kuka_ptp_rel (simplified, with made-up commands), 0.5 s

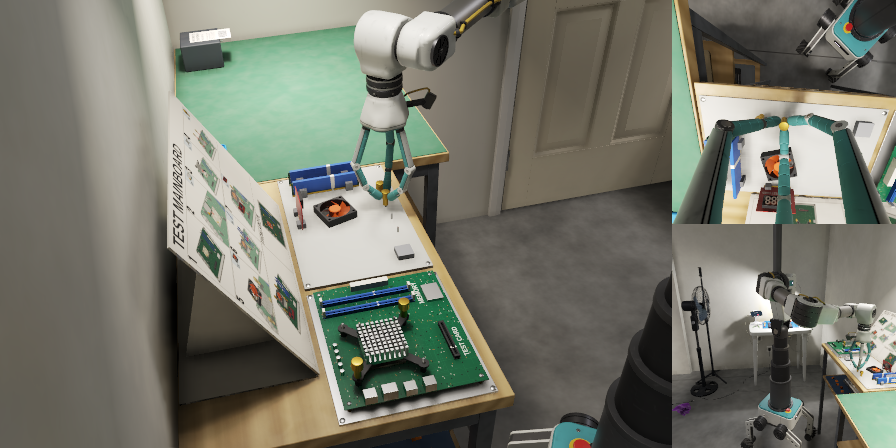R joints 77 40 -91 114 76 -85 -24, 522 -111 32, 0 0 -100, -15 99 0, 11, tips 0 -12 199, 10 6 199, -10 6 199. Torso joints 413. Camera 211 796 681, 33 -73 -60, -92 -38 -6

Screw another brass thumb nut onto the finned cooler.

PTP_REL {A1 4.06, A2 -5.46, A3 3.02, A4 0.48, A5 5.39, A6 -4.83, A7 -2.68}
GRIP(0.0)
